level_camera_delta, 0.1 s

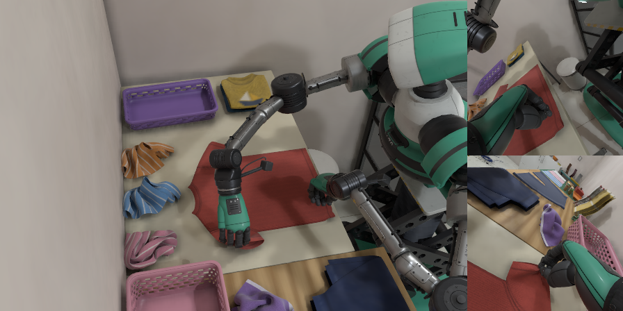R 18 968 690, 2 100 0, 19 -1 -98, 0, tips 16 49 121, 23 56 126, 4 53 125, -12 49 122, -28 52 109. L 266 974 817, -1 100 0, 19 1 -98, 0, tips 14 -56 119, 21 -49 125, 4 -51 125, -12 -51 122, -28 -53 109. Base. Camera 1772, 0 69 72, 100 0 0

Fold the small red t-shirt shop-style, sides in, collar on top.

R500500500500500500501t503521488i497482492m500493496r500500500l500501500 L501500497501500500500t504486492i499514494m501508496r500500500l500500500 B500500500
